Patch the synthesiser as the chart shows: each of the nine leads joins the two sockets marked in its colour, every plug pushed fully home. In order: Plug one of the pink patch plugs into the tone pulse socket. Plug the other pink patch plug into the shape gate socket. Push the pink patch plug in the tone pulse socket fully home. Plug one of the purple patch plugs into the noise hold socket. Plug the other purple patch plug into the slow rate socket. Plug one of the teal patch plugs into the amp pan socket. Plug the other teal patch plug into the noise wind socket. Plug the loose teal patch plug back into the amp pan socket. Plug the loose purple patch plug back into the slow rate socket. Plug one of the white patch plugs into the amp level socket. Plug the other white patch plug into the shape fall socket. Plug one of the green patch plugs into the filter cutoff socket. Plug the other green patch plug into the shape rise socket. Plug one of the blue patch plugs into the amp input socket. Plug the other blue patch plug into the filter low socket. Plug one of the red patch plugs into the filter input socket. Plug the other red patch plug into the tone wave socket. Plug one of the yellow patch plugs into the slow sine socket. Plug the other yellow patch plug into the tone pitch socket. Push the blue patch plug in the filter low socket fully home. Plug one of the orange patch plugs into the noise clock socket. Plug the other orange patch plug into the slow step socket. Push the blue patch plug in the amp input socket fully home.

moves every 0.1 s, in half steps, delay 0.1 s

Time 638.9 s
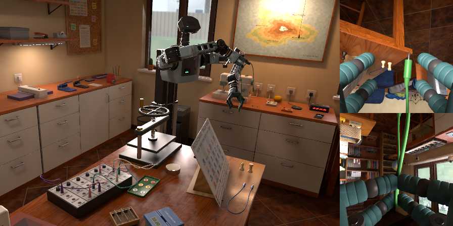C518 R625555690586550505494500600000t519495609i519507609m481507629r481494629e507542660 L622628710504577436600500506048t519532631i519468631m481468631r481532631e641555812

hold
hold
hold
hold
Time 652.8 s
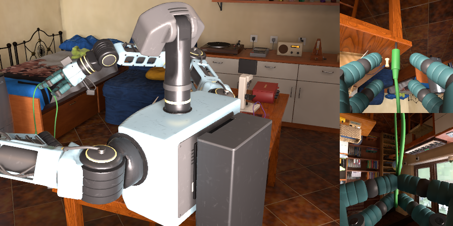C521 R406585533414550488514500401000t519495609i519507609m481507629r481494629e521572573 L407658533488577563401496486030t519522631i519476631m481476631r481523631e401585428

L499498521t500495499i500509498m500509498r500491498
Lt500502500i500499500m500500501r500502500
hold
Lt500503501i500497501
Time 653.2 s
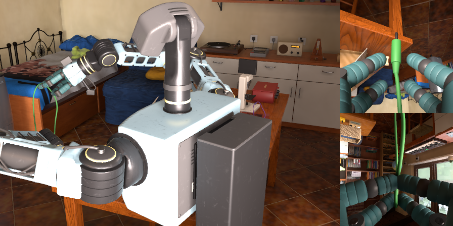C521 R406585533414550488514500401000t519495609i519507609m481507629r481494629e521572573 L406658537488577563401496486023t519520630i519480630m481481631r481518630e402585432

hold
Lm500499500
L502500494
L502498490
L503498486
hold
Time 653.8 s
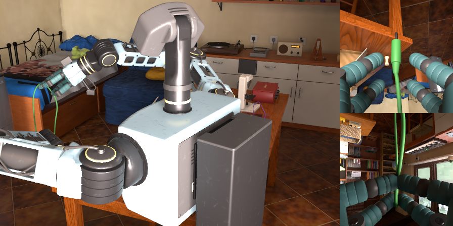C521 R406585533414550488514500401000t519495609i519507609m481507629r481494629e521572573 L406658536488576563401496486028t519522631i519478631m481478631r481521631e401585432

hold
hold
hold
Lt500495500i500505500m500506500r500496501
hold
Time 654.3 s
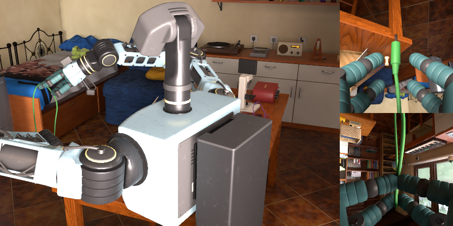C521 R406585533414550488514500401000t519495609i519507609m481507629r481494629e521572573 L406658535488576563401496486028t519522631i519478631m481478631r481521631e401585431

Lt500495500i500505500r500495500
Lt500495500i500505500m500506500r500494500
Lt500495500i500505500m500506500r500494500
Lt500495500i500505500m500506500r500494500
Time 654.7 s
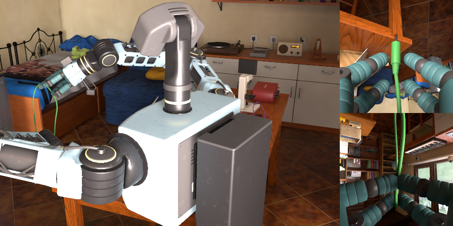C521 R406585533414550488514500401000t519495609i519507609m481507629r481494629e521572573 L406658535488576563401496486015t519515631i519484631m481485631r481515631e401585431

Lt500494500i500505500m500506500r500494500
Lt500494500i500505500m500506500r500494500
Lt500500499i500500499m500506500r500494500
Lt500498499i500503499m500502499r500498499
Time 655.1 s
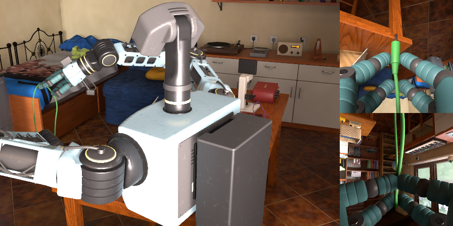C521 R406585533414550488514500401000t519495609i519507609m481507629r481494629e521572573 L406658535488576563401496486008t519510632i519487632m481492631r481509631e401585431

Lt500492496i500513494m500509495r500491495
Lt500486494i500521491m500517490r500483490
Lt500483492i500526487m500522487r500478487
hold
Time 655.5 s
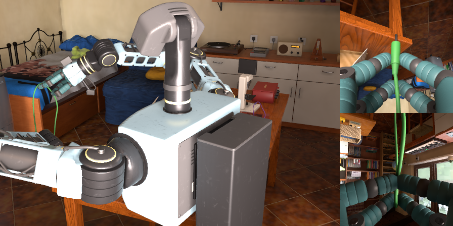C521 R406585533414550488514500401000t519495609i519507609m481507629r481494629e521572573 L406658535488576563401496486005t519510631i519488631m481495630r481506630e401585431

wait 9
L501500496
L504496484
L507490464
L511480438e493482446
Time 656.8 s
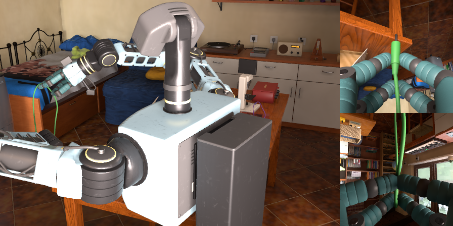C521 R406585533414550488514500401000t519495609i519507609m481507629r481494629e521572573 L406658535488576563401496486005t519509631i519488631m481495630r481506630e401585430

L513474415
L515470399
L517470393
L516472401
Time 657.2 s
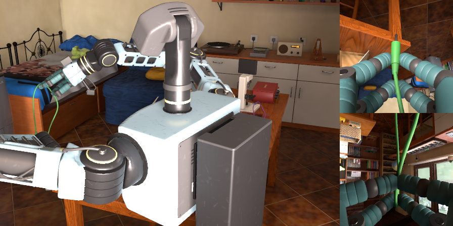C521 R406585533414550488514500401000t519495609i519507609m481507629r481494629e521572573 L408654523487576564401495486005t519509631i519488631m481495630r481506630e400582418

L514478418e509492418
L510484444e509490443
L507490471
R502500501
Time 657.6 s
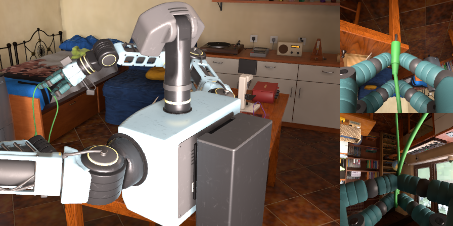C521 R406585533414550488514500401000t519495609i519507609m481507629r481494629e521572573 L410650508487576564401495486005t519509631i519488631m481495630r481506630e401581403

hold
hold
hold
hold
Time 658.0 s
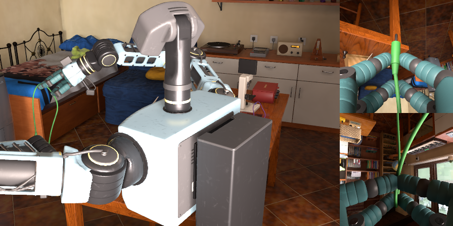C521 R406585533414550488514500401000t519495609i519507609m481507629r481494629e520572573 L410649507488576563401496486005t519509631i519488631m481495630r481506630e401581402

B496498503
B488495509
L505498498 B479491515
B470488521
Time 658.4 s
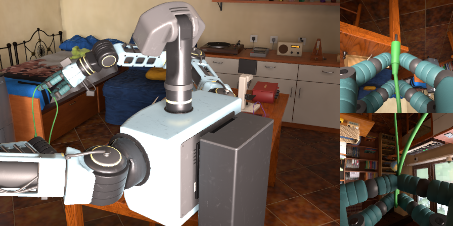C521 R406585531415550486516500401000t519495609i519507609m481507629r481494629e521572572 L412650504487577563401496484005t519509631i519488631m481495630r481506630e404581400

B463484527
B456481532
B450478537
B445476541
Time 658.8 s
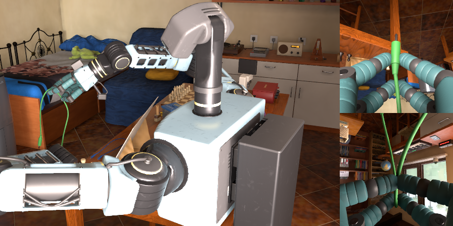C521 R419585516416550479524500403000t519495609i519507609m481507629r481494629e528571569 L426649491481576562403496476005t519509631i519488631m481495630r481506630e424581387

B441473544
B438472545
B436471547
B435471548
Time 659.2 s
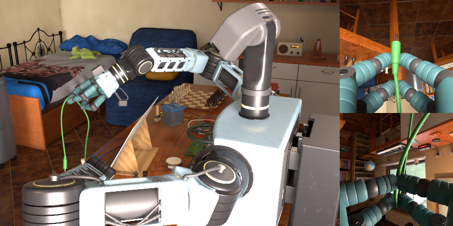C521 R439585498419550469536500407000t519495609i519507609m481507629r481494629e540572564 L449649473474576559407496464005t519509631i519488631m481495630r481506630e460581371

B435471548
B438472546
B441473543
B445475540
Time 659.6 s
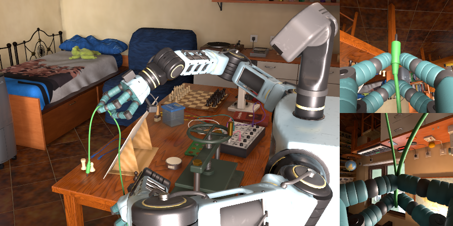C521 R463584480424550458549500413000t519495609i519507609m481507629r481494629e553572560 L476649458466576555413496451005t519509631i519488631m481495630r481506630e501581358

B449478537
B456481533
B463484528
B470487522
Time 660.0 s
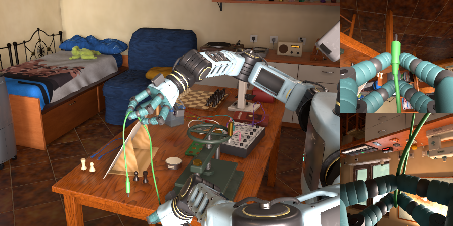C521 R482584470429550450558500418000t519495609i519507609m481507629r481494629e564572558 L498649449460576551419496442005t519509631i519488631m481495630r481506630e534581352

B478491516
B487494509
hold
hold
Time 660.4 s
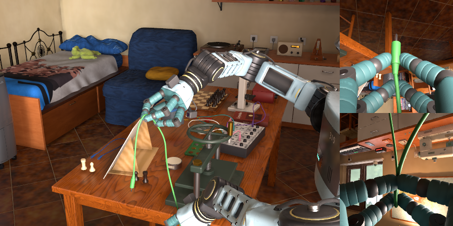C521 R490585467431550447561500421000t519495609i519507609m481507629r481494629e569572558 L507649446458576549421496439005t519509631i519488631m481495630r481506630e550581351

hold
hold
hold
hold
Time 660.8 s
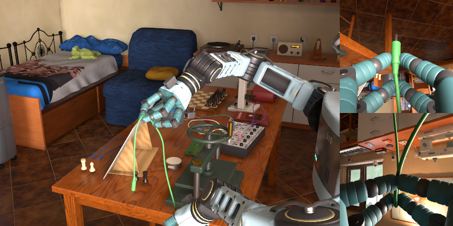C521 R489585467431550447561500421000t519495609i519507609m481507629r481494629e569572558 L506650446458576549421496439005t519509631i519488631m481495630r481506630e550581351

hold
hold
hold
hold
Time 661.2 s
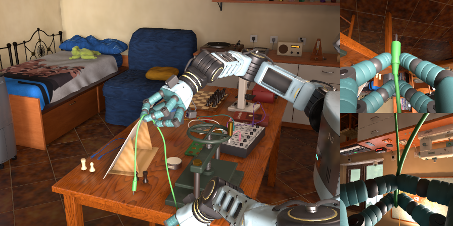C521 R489585467431550447561500421000t519495609i519507609m481507629r481494629e569572558 L506649446458576549421496439005t519509631i519488631m481495630r481506630e550581351

hold
hold
Li500525486
hold
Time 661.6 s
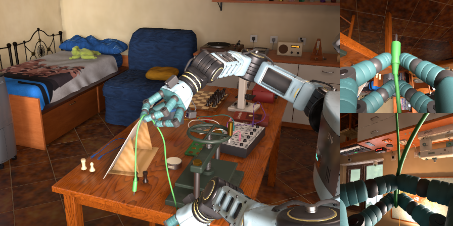C521 R489585467431550447561500421000t519495609i519507609m481507629r481494629e569572558 L506649446458576549421496439005t519509631i519488631m481495630r481506630e550581350

hold
B498497500
B494492500
B490486500
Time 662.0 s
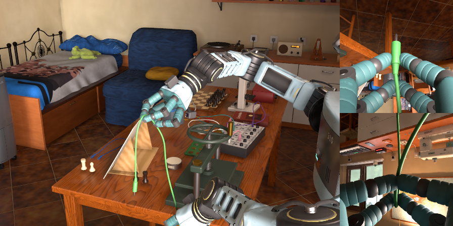C521 R489585467431550447561500421000t519495609i519507609m481507629r481494629e570572559 L506650447458576549421496439005t519509631i519489631m481495630r481506630e550581351

B485480500
B481475500
B477469500
B474464500
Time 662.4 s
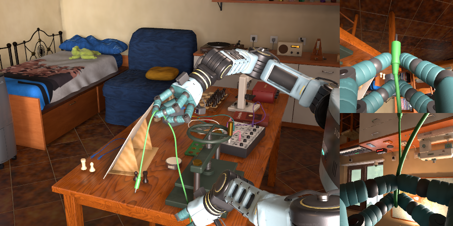C521 R498585476431550447561500421000t519495609i519507609m481507629r481494629e577572566 L515649455458576549421496439005t519509631i519489631m481495630r481506630e557581358

B470460500
B467456500
B464452500
B462448501
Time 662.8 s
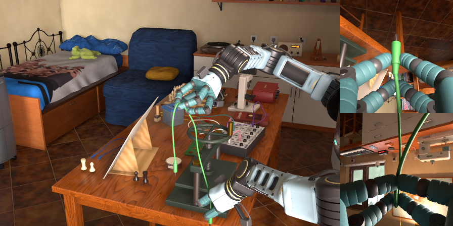C521 R513585491431550447561500421000t519495609i519507609m481507629r481494629e591572581 L530650470458576549421496439005t519509631i519489631m481495630r481506630e572581373

B460446501
B458444500
B457442500
B456441500
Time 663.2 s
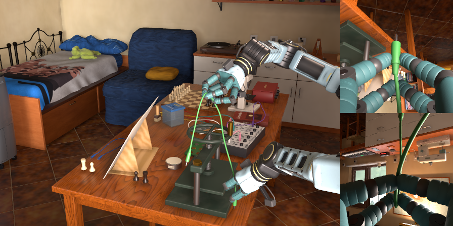C521 R533585512431550447561500421000t519495609i519507609m481507629r481494629e610572601 L550649491458576549421496439005t519509631i519489631m481495630r481506630e592581393

B456440500
B456440500
B457441500
B458443500
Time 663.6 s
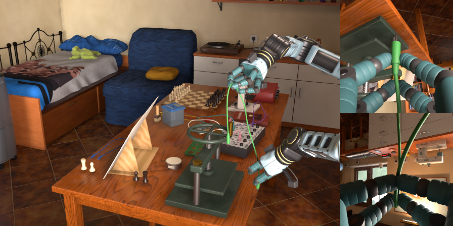C521 R555585535431550447561500421000t519495609i519507609m481507629r481494629e632572624 L572649514458576549421496439005t519509631i519489631m481495630r481506630e613581416

B459445500
B460447501
B463450501
B466453500
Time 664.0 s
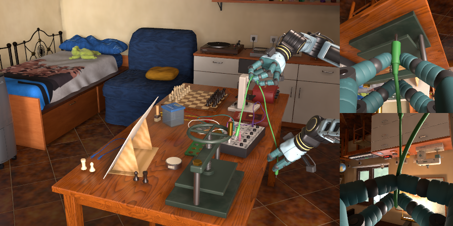C521 R575585556432550447561500421000t519495609i519507609m481507629r481494629e652572645 L592649535458576549421496439005t519509631i519489631m481495630r481506630e634581437

B468457500
B471462500
B475467500
B479472500
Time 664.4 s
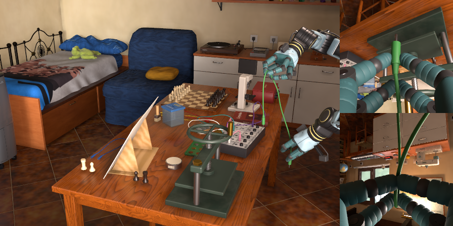C521 R590585572432550447561500421000t519495609i519507609m481507629r481494629e668572661 L607649551458576549421495439005t519509631i519489631m481495630r481506630e650581454

B483477500
B488483500
B492488500
hold
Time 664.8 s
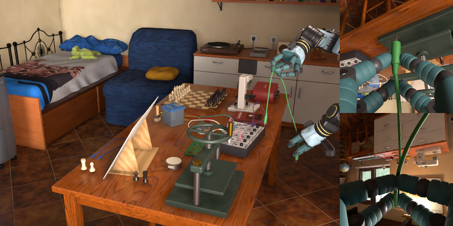C521 R598585580431550447561500421000t519495609i519507609m481507629r481494629e677572671 L615649559458576549421495439005t519509631i519489631m481495630r481506630e658581463

hold
hold
hold
hold
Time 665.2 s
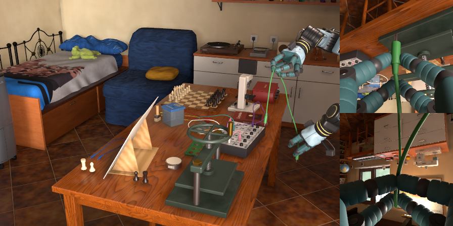C521 R598585580432550447561500421000t519495609i519507609m481507629r481494629e678572672 L615650560458576549421496439005t519509631i519489631m481495630r481506630e659581464

hold
hold
hold
hold
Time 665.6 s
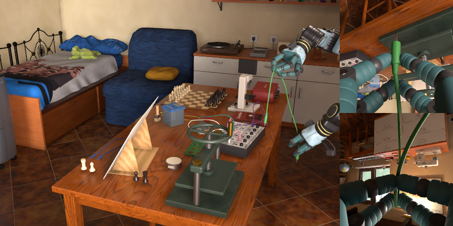C521 R598585581431550447561500421000t519495609i519507609m481507629r481494629e678572672 L615649560458576549421496439005t519509631i519489631m481495630r481506630e660581464

hold
hold
hold
B500498498
B502490487
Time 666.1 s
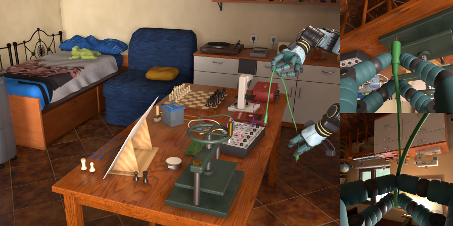C521 R598585580432550447561500421000t519495609i519507609m481507629r481494629e678572672 L615649560458576549421496439005t519509631i519489631m481495630r481506630e660581464

B504477470
B506465453
B506456441
B507453437
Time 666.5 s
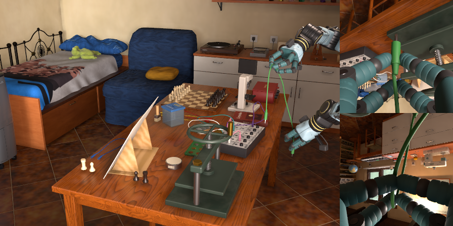C521 R599585598428550453555501416000t519495609i519507609m481507629r481494629e687572685 L615649576462576553417496445005t519509631i519489631m481495630r481506630e651581480

B506456442
B505465454
B503478470
B503490488
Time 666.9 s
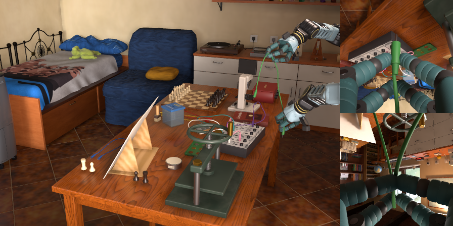C521 R608585643421550465540499408000t519495609i519507609m481507629r481494629e707572710 L619649618471577557409495460005t519509631i519489631m481495630r481506630e639581512

B510492499
B520485502
B527479502
B526479501
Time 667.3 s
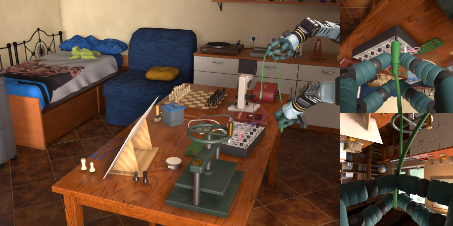C521 R607584646420550467538501408000t519495609i519507609m481507629r481494629e707572716 L618649622472576559408496461005t519509631i519489631m481495630r481506630e635581521

Lt500488495i500522489m500516491r500484491 B517487500
Lt500492497i500516493m500510495r500489495
B500500501
B500499501
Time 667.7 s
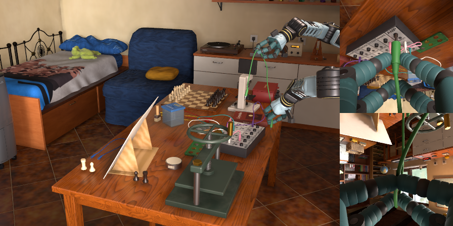C521 R601586661420550466538499408000t519495609i519507609m481507629r481493629e703572725 L612650636472577557408495462005t519510631i519489631m481495630r481506630e630581529

B502498501
B503498500
B504497500
B505496500
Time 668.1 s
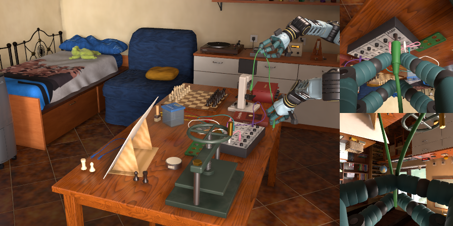C521 R601585657420550467539500408000t519495609i519507609m481507629r481493629e702572725 L613649633472576558408496461005t519510631i519489631m481495630r481506630e630581530

B506495500
B506495500
B507495500
B507494500
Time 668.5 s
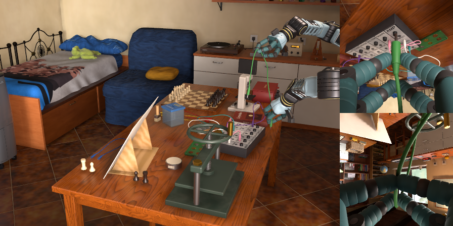C521 R600585660420550467539500408000t519495609i519507609m481507629r481493629e701572728 L611649636472576558408496461005t519510631i519489631m481495630r481506630e629581532

B508494500
B508494501
B508493501
B508493500
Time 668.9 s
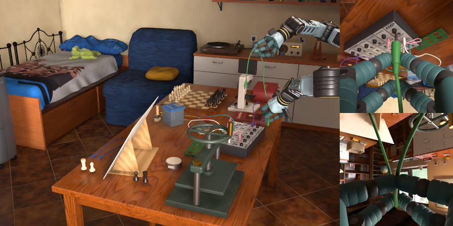C521 R598585664420550466539500408000t519495609i519507609m481507629r481493629e699572732 L609650640472576558408496461005t519510631i519489631m481495630r481506630e627581536

B509493500
B509493500
B508493501
B508493501
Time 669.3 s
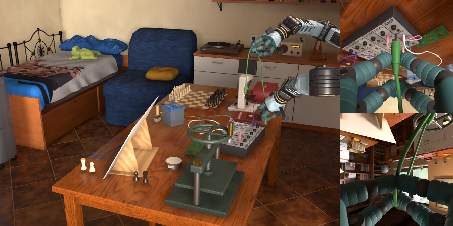C521 R596585668420550466539500408000t519495609i519507609m481507629r481493629e696572736 L607649644472576558408496461005t519510631i519489631m481495630r481506630e625581540

B508494500
B508494500
B508494500
B507494501
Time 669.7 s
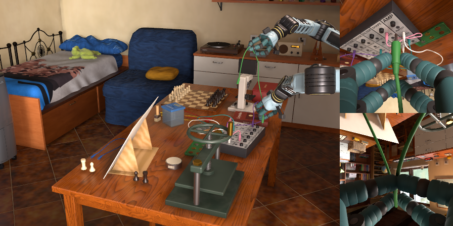C521 R593585672420550466539500408000t519495609i519507609m481507629r481493629e694572740 L604649647472576558408496461005t519510631i519489631m481495630r481506630e623581543

B506495500
B506495500
B506496500
B505496501
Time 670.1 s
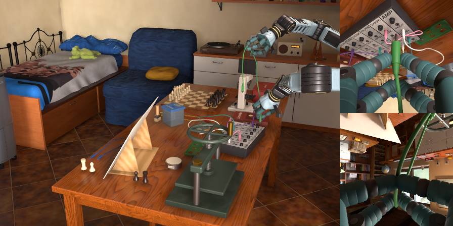C521 R591585675420550466539500408000t519495609i519507609m481507629r481493629e692572743 L603649650472576558408496461005t519510631i519489631m481495630r481506630e621581547

B504497500
B503497500
hold
B501499500
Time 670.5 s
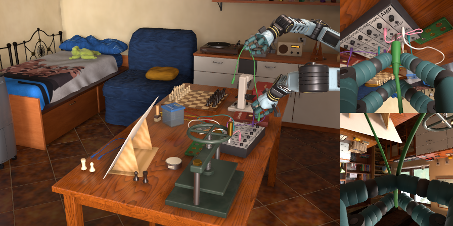C521 R590585677420550466539500408000t519495609i519507609m481507629r481493629e691572745 L601649652472576558408496461005t519510631i519489631m481495630r481506630e620581549

hold
hold
B501499500
hold
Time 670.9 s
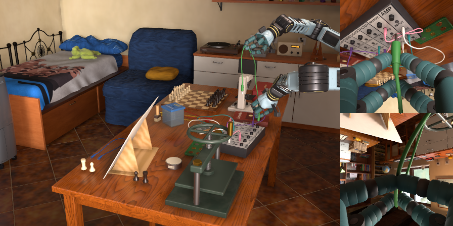C521 R590585677420550466539500408000t519495609i519507609m481507629r481493629e691572745 L601649653472576558408496461005t519510631i519489631m481495630r481506630e620581549

hold
B501499500
hold
B502499500
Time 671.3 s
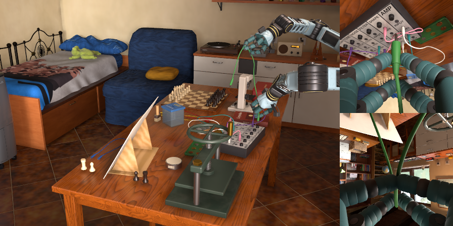C521 R590585678420550466539500408000t519495609i519507609m481507629r481493629e691572746 L601649653472576558408496461005t519510631i519489631m481495630r481506630e619581549

B502498500
B503498501
B503498501
B503498500
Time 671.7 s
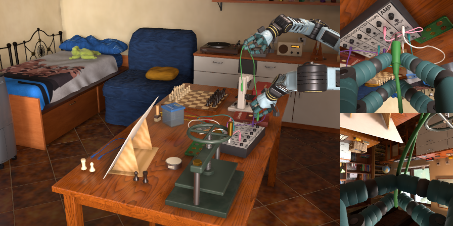C521 R589585678420550466539500408000t519495609i519507609m481507629r481493629e690572747 L600649654472576558408496461005t519510631i519489631m481495630r481506630e619581550

B503497500
B503497500
B503497500
B504497500
